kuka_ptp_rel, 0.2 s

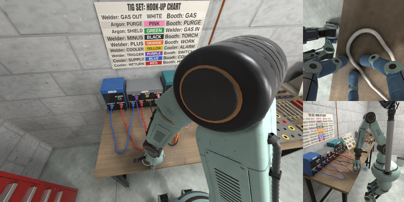R joints -32 20 143 -24 12 73, 234 159 14, 1 -1 -100, 95 -30 1, 25, tips 0 -20 146, 18 11 146, -18 10 146. Torso joints 283. Base. Head -8 46. Camera 51 199 685, 69 -10 -72, -14 -99 0

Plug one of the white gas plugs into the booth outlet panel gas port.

PTP_REL {A1 -0.13, A2 -0.50, A3 -0.29, A4 1.53, A5 0.73, A6 -1.43}
GRIP(17.3)
SET_thumb({thumb_x 0.0, thumb_y 2.0, thumb_z 0.0})
SET_index({index_x -2.0, index_y -1.0, index_z 0.0})
SET_middle({middle_x 2.0, middle_y -0.9, middle_z 0.0})
